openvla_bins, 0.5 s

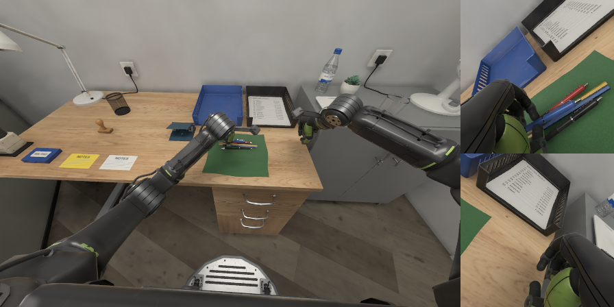R 281 -58 610, -1 67 74, 8 -74 67, 7, tips 18 31 107, 18 63 108, 6 44 74, -10 40 66, -22 39 59. L 0 -52 658, 1 57 82, -10 82 -56, 0, tips 17 -36 106, 19 -56 108, 6 -45 65, -10 -41 58, -21 -41 52. Base. Camera 1230, 0 -67 -74

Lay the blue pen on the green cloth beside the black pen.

128 128 128 128 128 128 20 128 128 128 128 128 128 128 128 128 128 128 128 128 128 128 150 149 149 128 128 128 0 128 128 128 128 128 128 128 128 128 128 128 128 128 128 128 128 128 128
